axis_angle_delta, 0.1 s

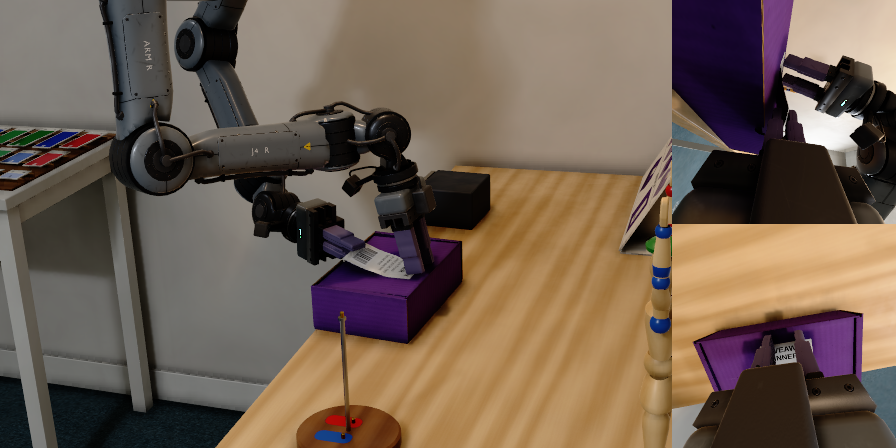R 357 -48 88, 24 -2 -97, -8 -100 0, 30. L 247 -35 93, 86 -51 -7, 6 -3 100, 8. Base. Camera 809 -1534 730, -34 87 -35, 94 35 -5

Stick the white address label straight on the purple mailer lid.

right position: 0.0 0.0 -0.3; rotation: 0.23 -0.97 -0.12 0.1; gripper: 3.0
left position: -1.7 -0.2 0.0; gripper: 0.9
